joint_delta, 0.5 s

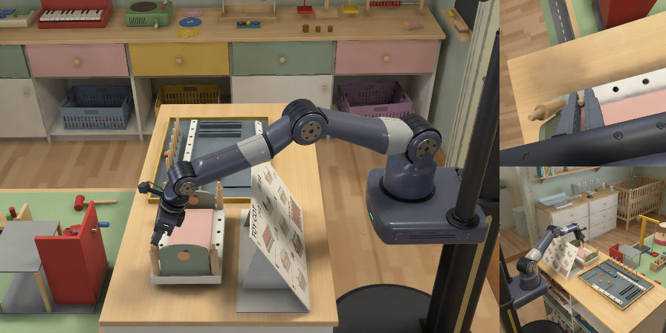R joints -18 75 27 -9 55 22, 788 210 119, 42 0 -91, 0 -100 0, 9. Torso joints 589. Base. Camera 509 1391 1196, 1 -81 -58, -100 0 -2

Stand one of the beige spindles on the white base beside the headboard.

R499503505496493503491 B500500500
